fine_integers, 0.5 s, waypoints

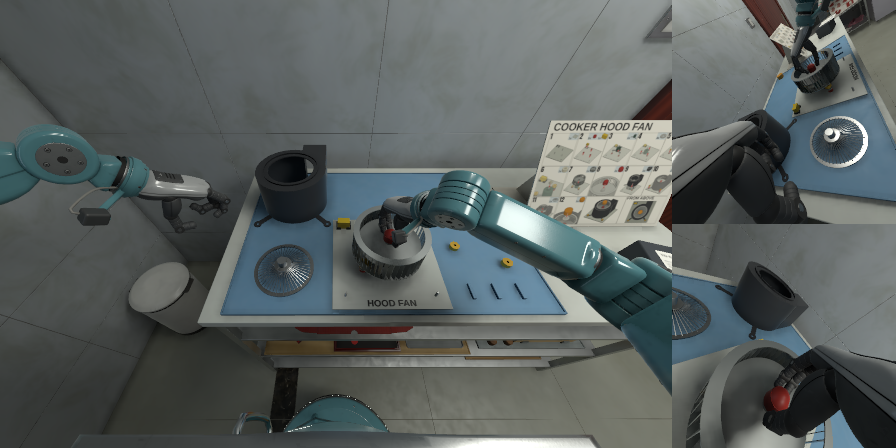R 491 -131 915, 0 0 -100, 95 30 0, 31, tips 15 21 125, 24 67 126, 6 68 125. L 473 274 976, 0 1 -100, -63 78 1, 21, tips 17 -22 106, 17 -72 108, 6 -43 74. Base. Head 0 49. Camera 157 0 1332, 66 0 -75, 0 -100 0
49097,-13118,91458,-18605,-25286,19,3125,1516,2128,12469,2375,6734,12577,626,6772,12539,47347,27391,97594,10401,-29628,-96,2060,1714,-2186,10617,1688,-7154,10798,649,-4338,7448,0,0,0,-1,8506

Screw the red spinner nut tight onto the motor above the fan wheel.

49087,-13190,91493,-18556,-25329,32,864,1738,5063,11560,2211,5032,12063,531,5233,11919,47346,27396,97591,10402,-29627,-94,2053,1730,-2145,10686,1701,-7164,10807,651,-4340,7460,2,2,0,-28,8524
